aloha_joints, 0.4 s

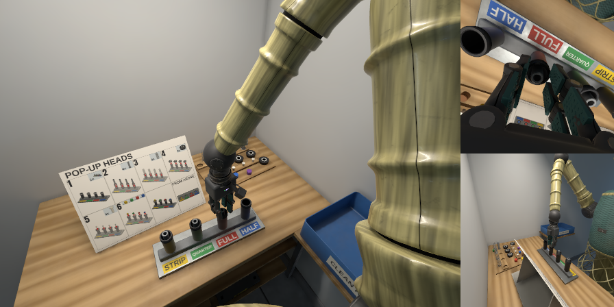R joints 146 16 18 135 -58 -27 46, 521 -163 149, 0 0 -100, -27 96 0, 31. Torso joints 652. Base. Camera 129 -33 712, 72 -30 -63, -38 -93 0
[2.551, 0.281, 0.306, 2.350, -1.015, -0.476, 0.803, 0.27, 0.652, 0.000, 0.000, 0.000]

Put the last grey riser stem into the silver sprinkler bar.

[2.569, 0.310, 0.326, 2.351, -1.008, -0.516, 0.796, 0.27, 0.651, 0.000, 0.000, 0.000]
